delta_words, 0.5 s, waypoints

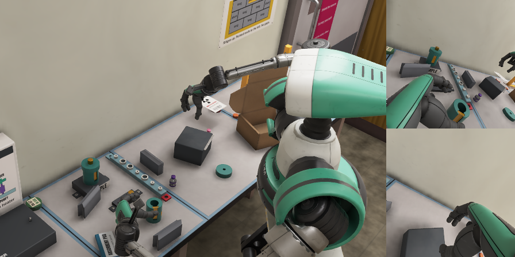R 94 1039 1540, 3 100 2, -60 0 80, 46, tips 15 16 124, 24 77 125, 6 77 125, -10 40 66, -21 39 60. L -43 1129 1138, 59 43 69, 76 1 -65, 75, tips 15 -3 125, 23 -95 126, 6 -92 125, -10 -40 66, -21 -39 59. Base. Camera 1220, 6 58 81, 100 -9 0

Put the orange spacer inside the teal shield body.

R right 33 away 53 cw 22 tipright 1 open 1t500500500i500500500m500500500r500500500l500500500 L left 4 down 37 near 2 tipaway 5 ccw 5 tipright 5 open 5t500504500i500500499m500497500r500500501l500500500 B500500500
